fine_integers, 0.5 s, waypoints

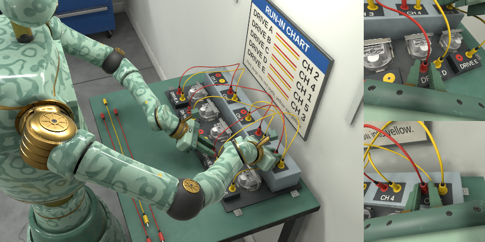R 684 -215 98, 79 20 -59, 24 -97 -1, 18. L 520 -96 55, 70 -40 -59, -49 -87 0, 20. Base. Camera 124 -855 1052, 25 66 -71, 94 -35 0
68380,-21548,9789,-26772,-3212,-13665,1805,51984,-9563,5498,25272,-6615,12860,1967,0,0,0

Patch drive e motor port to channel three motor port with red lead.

67578,-21692,10300,-26810,-3264,-13686,1803,51295,-9176,6047,25269,-6642,12884,1803,5,1,1
